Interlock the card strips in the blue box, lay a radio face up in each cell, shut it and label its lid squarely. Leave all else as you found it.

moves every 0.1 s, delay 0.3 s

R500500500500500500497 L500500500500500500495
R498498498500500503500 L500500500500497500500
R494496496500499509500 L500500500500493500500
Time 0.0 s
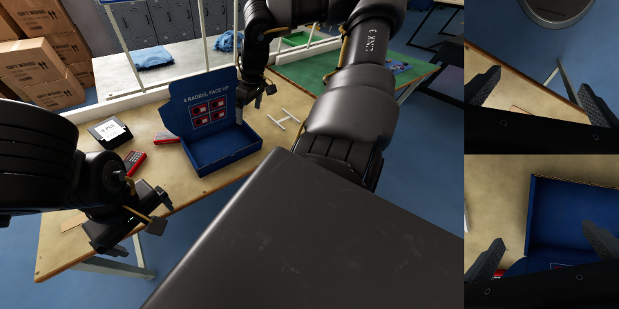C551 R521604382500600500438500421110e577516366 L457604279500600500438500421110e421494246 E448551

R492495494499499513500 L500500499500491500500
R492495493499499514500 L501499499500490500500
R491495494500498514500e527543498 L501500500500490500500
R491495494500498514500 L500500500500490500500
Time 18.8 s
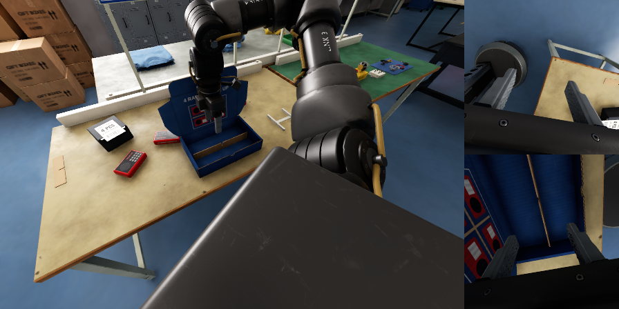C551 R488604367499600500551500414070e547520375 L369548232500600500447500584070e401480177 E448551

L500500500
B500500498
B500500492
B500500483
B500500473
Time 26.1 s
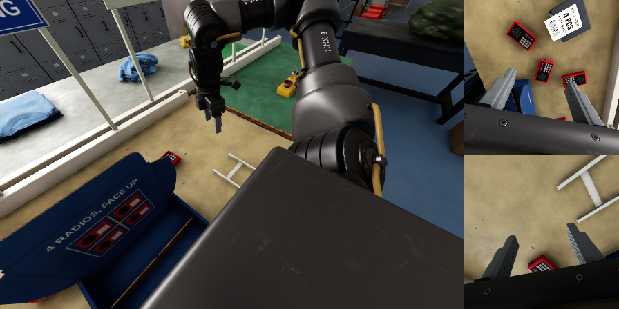C551 R488604367499600500551500414070e546520375 L369548232500600500447500584070e401480177 E448551

hold
E508501
E530502
E561504
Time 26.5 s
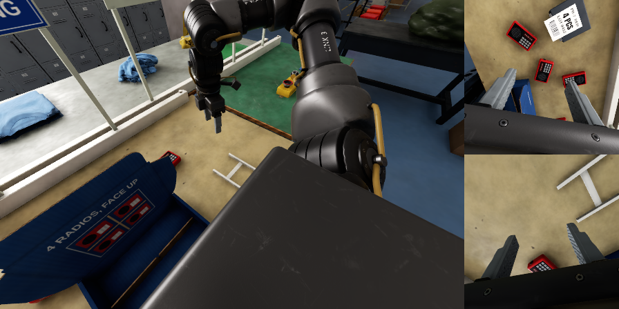C551 R488604367499600500551500414070e547520375 L369548232500600500447500584070e401480177 E448551

E594507
E623509
E641511
E648511
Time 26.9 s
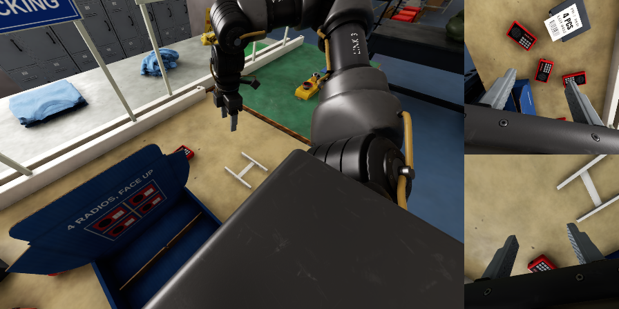C552 R516603368499600500532500405070e575520363 L372548260500600500465500594070e392479200 E460552

E644511
E628509
E601507
E567505
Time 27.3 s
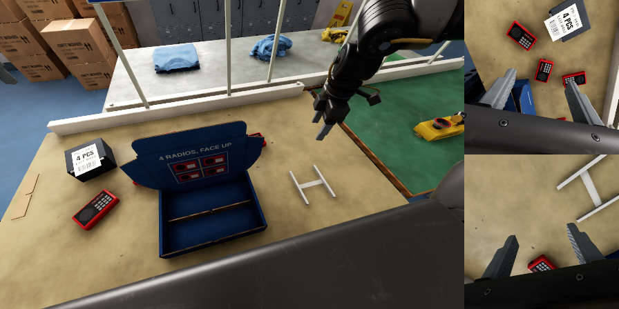C555 R584603343500600500478500402070e633519309 L405547325500600500518500598070e392479263 E491554

hold
hold
hold
hold
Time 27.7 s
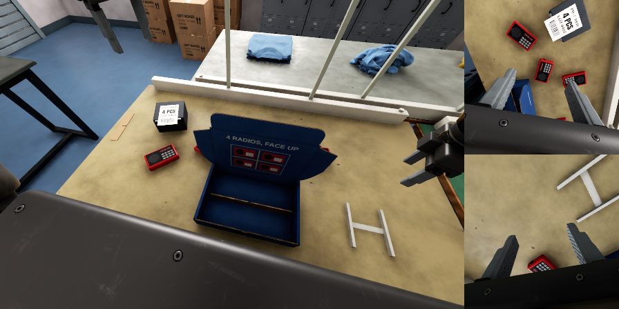C556 R623602301500600501440500420070e653518250 L452546358500600500557500582070e414478307 E515556

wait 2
L498504501500501500497
L491524505500508500500
L482545510500516500497
L473555514500518500500
